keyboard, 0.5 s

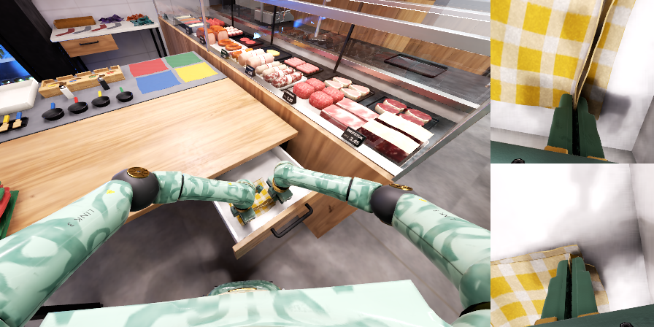R 135 677 338, -2 100 6, 49 6 -87, 3. L -12 676 258, -2 100 5, 50 5 -87, 3. Base. Head -4 52. Camera 1351, 0 78 62, 100 0 0

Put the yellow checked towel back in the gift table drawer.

R> d1 f6 s2 k1 l1 x1 L> d1 f5 s1 k2 l1 x1
